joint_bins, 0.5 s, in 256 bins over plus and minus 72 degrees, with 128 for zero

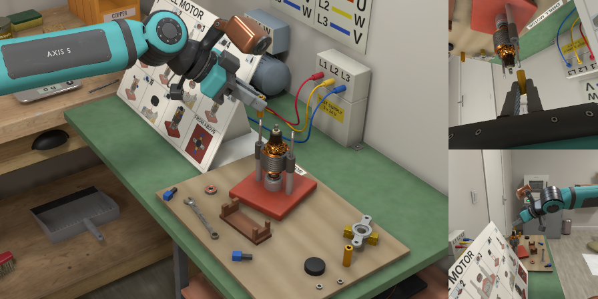R joints -10 -14 109 -38 43 50, 673 13 215, 75 -30 -59, 37 93 0, 12. Camera 175 -961 853, 33 76 -56, 92 -40 0

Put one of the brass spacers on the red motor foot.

128 128 130 126 126 130 0
